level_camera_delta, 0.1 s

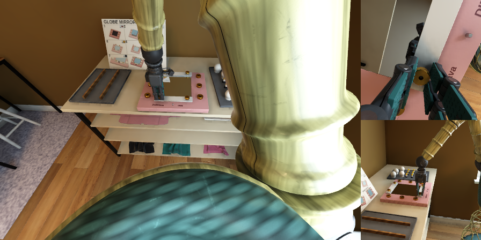R -114 465 528, -1 100 0, 0 0 -100, 21. Base. Head -19 52. Camera 521, 0 79 61, 100 0 0

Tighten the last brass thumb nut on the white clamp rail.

R499500500500499500513 B500500500 E500500
